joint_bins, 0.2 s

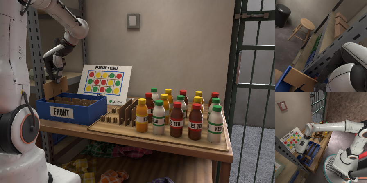R joints -22 8 99 23 74 -111, 500 333 184, 5 8 -100, -7 100 7, 0, tips 21 58 176, 23 76 178, 9 64 89, -15 61 80, -31 59 72. Torso joints 385. Camera -200 -496 379, 86 45 -25, 46 -89 0

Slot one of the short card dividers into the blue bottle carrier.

127 129 130 128 126 127 0 128 128 128 128 128 128 128 128 128 128 128 128 128 128 128 128
